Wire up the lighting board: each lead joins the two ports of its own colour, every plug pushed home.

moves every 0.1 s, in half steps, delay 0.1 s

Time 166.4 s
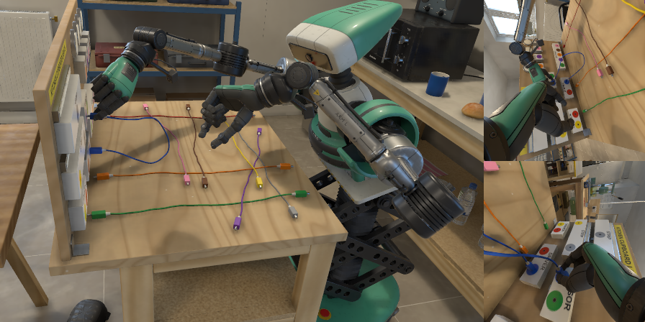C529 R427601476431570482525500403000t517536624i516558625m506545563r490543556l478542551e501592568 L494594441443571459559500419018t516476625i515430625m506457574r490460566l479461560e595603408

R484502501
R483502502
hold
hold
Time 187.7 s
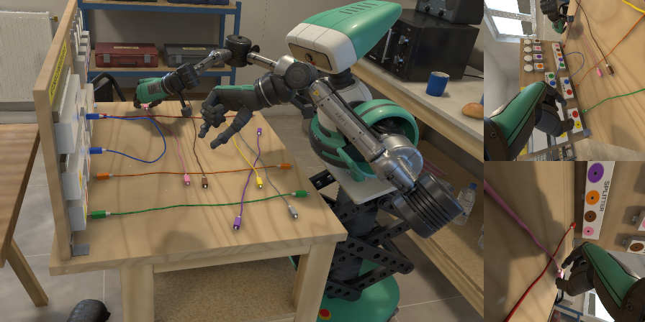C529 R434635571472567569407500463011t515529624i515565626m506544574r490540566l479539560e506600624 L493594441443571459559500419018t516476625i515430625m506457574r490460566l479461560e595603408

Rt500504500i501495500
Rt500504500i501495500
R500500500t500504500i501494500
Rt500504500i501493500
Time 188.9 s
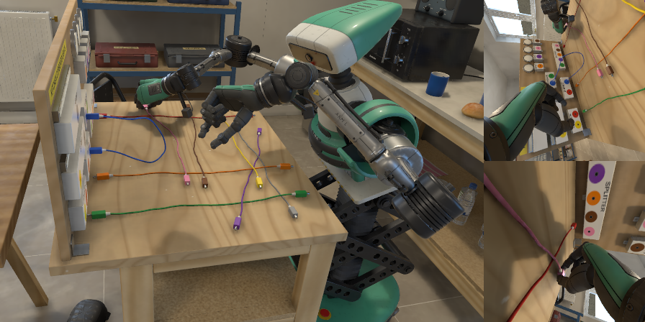C529 R435635571471567569408500462001t515535624i516558625m506544570r490540562l479539556e506600624 L494594441443571459559500419018t516476625i515430625m506457574r490460566l479461560e595603408

R497456498500474500500m500500497r500501497l500500498
R494458495500462500500m500500497l500500498
R489468491498454499500t501509498i502491497m500500497r500501498l500500498e529494540
R486480489498448499500t501510497i502489496m500500497r500501498l500501498
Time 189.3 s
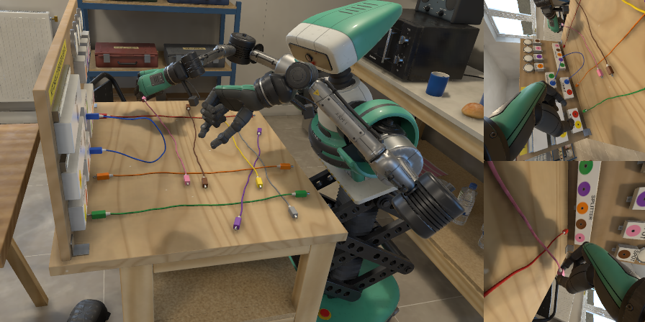C529 R433628570458567562417500444002t515535624i516558626m506544566r490541559l479540553e509599629 L494594441443571459559500419018t516476625i515430625m506457574r490460566l479461560e595603408

R483486489500444500500t501512496i502487495m500500497
R481492488500440500500t502514495i502486494m500501498
R480492490498440499500t502516494i502485494r499501499l500501499
R480492490498442499500t502518494i503483493
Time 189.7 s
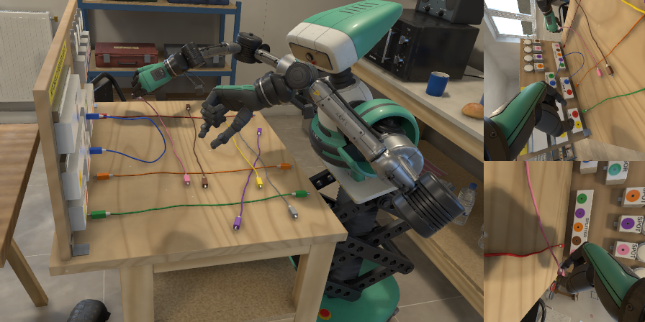C529 R429625566438567542445501417001t515535624i516557625m506545563r490541557l478541552e515600637 L494594441443571459559500419018t516476625i515430625m506457574r490460566l479461560e595603408

R479490488498442499500r500501499
R477490490498442499500t502517494r500501499
R476490492499442502500
R473492492499444502500
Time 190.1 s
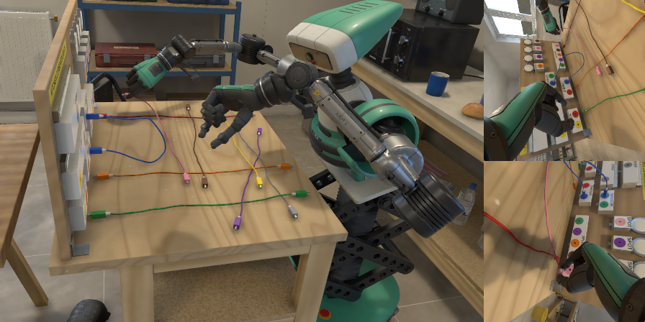C529 R424623563428567514481501402001t515535624i516557625m506545563r490542556l478542551e518601641 L494594441443571459559500419018t516476625i515430625m506457574r490460566l479461560e595603408

R470494490500446500500e479502478
R463496486500452500500
R457502484500462500500
R457508487500474500500t502514495i503486495m500500499
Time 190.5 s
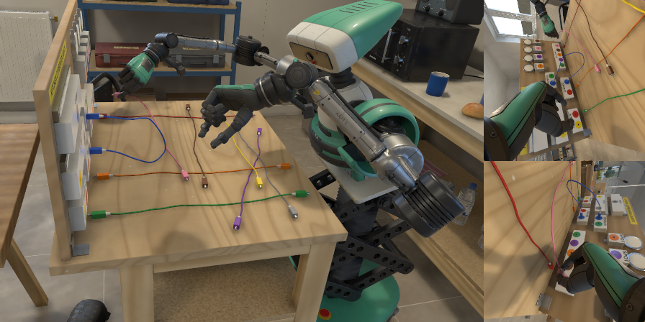C529 R418622560427567488516500401001t515535624i516557625m506545563r490543556l478542551e515602637 L494594441443571459559500419018t516476625i515430625m506457574r490460566l479461560e595603408

R463508489499484502500t502513496i502487496
R478504493t501507498i501493498
R492502497
Ri501492497m500500501
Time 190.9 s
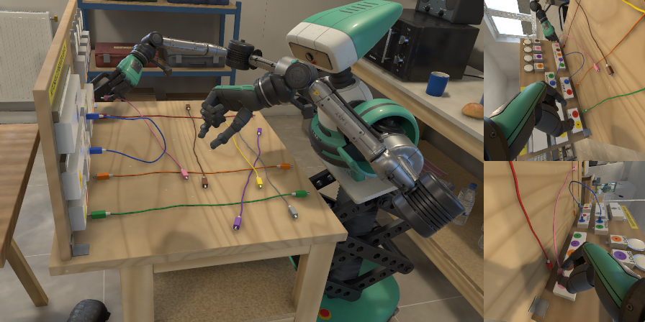C529 R411624558428567481526500403002t515535624i516558626m507545562r490543556l478542551e508605630 L493594441443571459559500419018t516476625i515430625m506457574r490460566l479461560e595603408

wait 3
R500498500
hold
hold
R490498500500494500500
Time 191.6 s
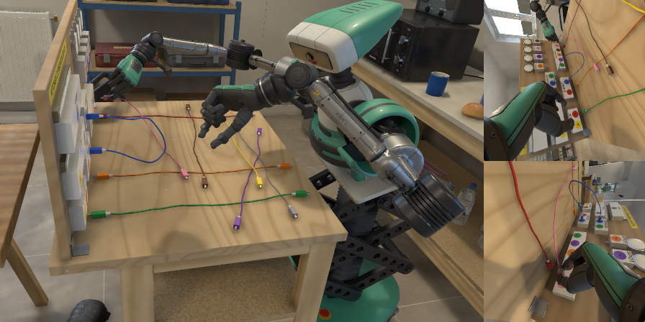C529 R411623558428567481526500403002t515535624i516558626m507545563r490543556l478542551e508605629 L494594441443571459559500419018t516476625i515430625m506457574r490460566l479461560e595603408

R480498497500490503500
R479500494
R484502495
R487498497
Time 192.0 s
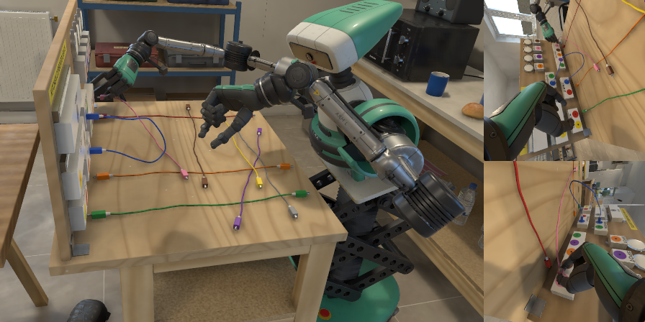C529 R408623557428566478530500405002t515535624i516558626m507545563r490543556l478542551e506605626 L494594441443571459559500419018t516476625i515430625m506457574r490460566l479461560e595603408

R487498497
R488500499
R487502500
Rt500508498i502490497
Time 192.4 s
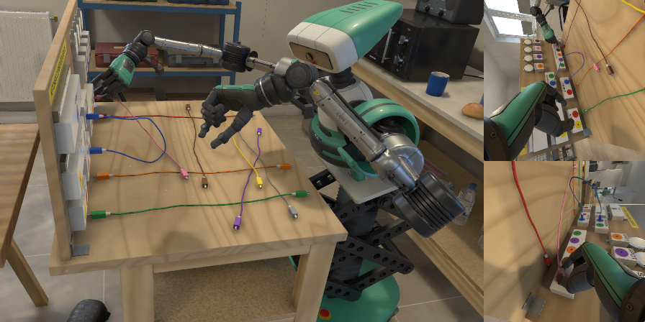C529 R406623556428566478530500405002t516535624i516558626m507545563r490543556l478542551e505605623 L494594441443571459559500419018t516476625i515430625m506457574r490460566l479461560e595603408

Rt499510497i502489496
Rt499511496i502487495
Rt499513496i502485495
Rt500515495i503484494m500500499
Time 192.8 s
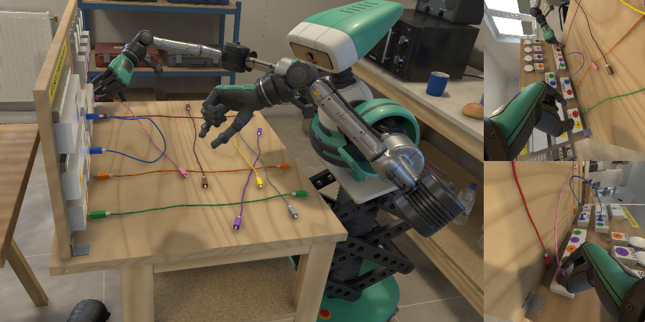C529 R405623556428566478530500405002t516535624i516558625m507545563r490543556l478542551e504605622 L494594441443571459559500419018t516476625i515430625m506457574r490460566l479461560e595603408

Rt500517494i503482493
hold
hold
hold
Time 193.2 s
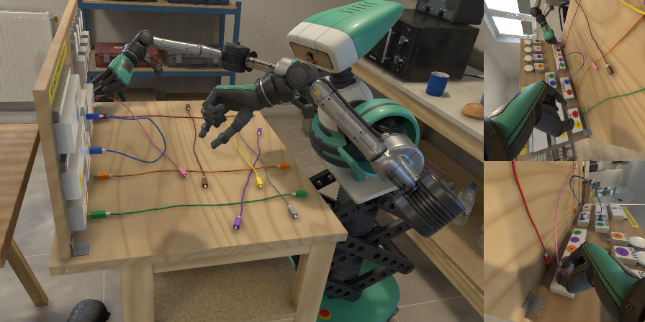C529 R405623556428566478530500405001t516535624i516558625m507545562r490543556l478542551e504605622 L494594441443571459559500419018t516476625i515430625m506457574r490460566l479461560e595603408

R492502501t501520492i504479491m500500501
R486504502t502531486i506469484
R482504501t503533484i507466482
R480504503i507466481
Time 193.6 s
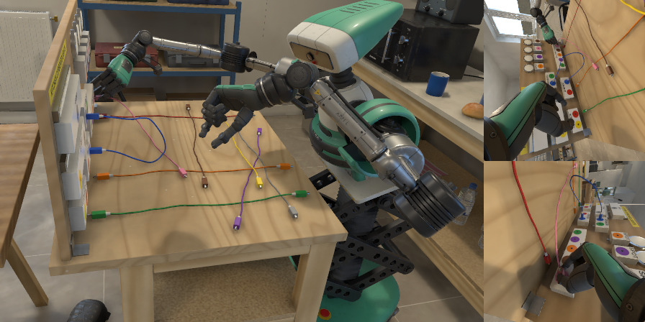C529 R404623556428566477530500405000t516537624i516558625m507545563r490543556l478542551e503605621 L494594441442571459559500419018t516476625i515430625m506457574r490460566l479461560e595603408

R478506503
R481506505m500500499
R481506505
hold
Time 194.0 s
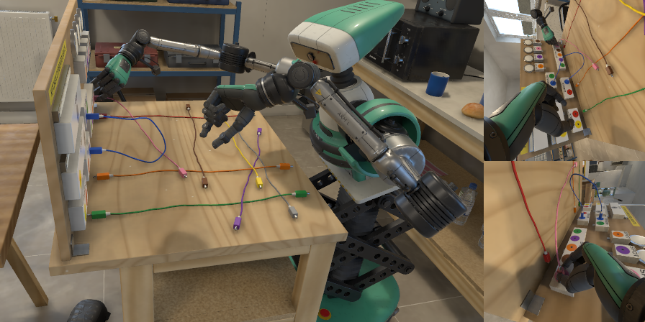C529 R403623556429566477531500405000t517538623i516559626m507545563r490543556l478542551e502605619 L494594441442570459559501419018t516476625i515430625m506457574r490460566l479461560e595603408

hold
hold
R493504502t501516494i503481493
R502500501t500499500i500499500
R502500501i500501500
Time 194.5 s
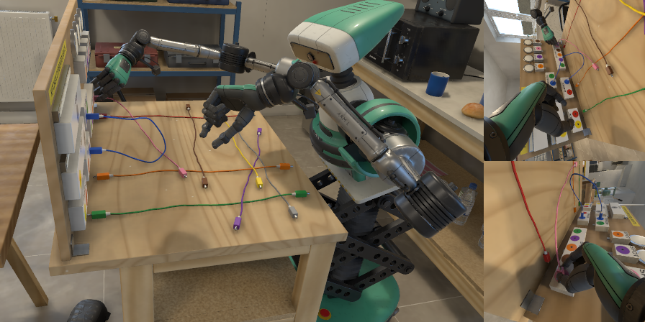C529 R403623556428566477530500405000t517537623i517559626m507545562r490543556l478542551e503605619 L494594441442571459559500419018t516476625i515430625m506457574r490460566l479461560e595603408

R502498501t500499500i499501500
R510492503t500499500i499501500e507492513
R522484507t500498500i500502499e513488525
R543476510500502497500t499490500i499508499m500499504r500500503l500499503e525488542
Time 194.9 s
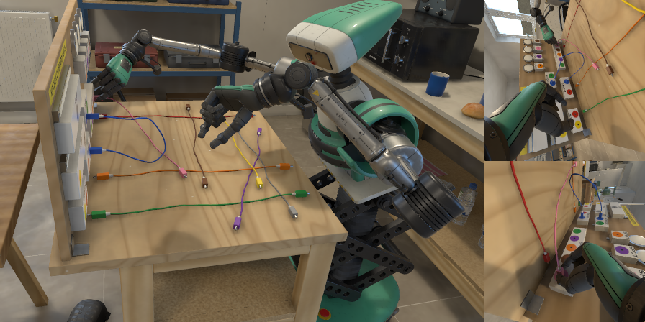C529 R404623556428566478530501405004t517535624i516562626m507545562r490543556l478542551e503605621 L493594441443571459559500419018t516476625i515430625m506457574r490460566l479461560e595603408

R560470514499504494500t498489500i499511498r500499504e531486552
R580468514503512487500t498491501i499508500m500499508r500498507l501498506
R593476511504520478500i500502500m500499507
R602482503506528466500m500500506r500500504l500500503
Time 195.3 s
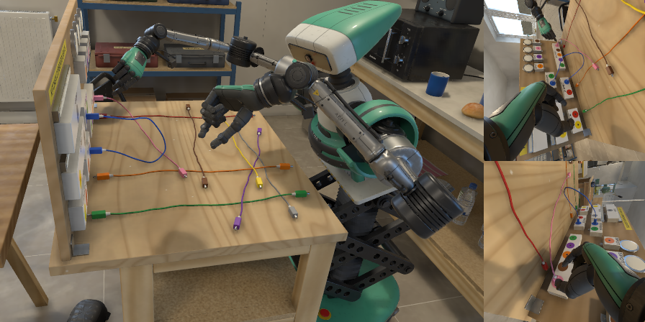C529 R420617560432572485522500402018t515524624i515572625m507544570r490541562l479539556e512601634 L494594441443571459559500419018t516476625i515430625m506457574r490460566l479461560e595604408

R605492492506532459500m500500504r500500502l500500502
R602496476503534457500r500500502l500500502e517470513
R597502459501536456500l501499502
R586506440499536456500r500500502
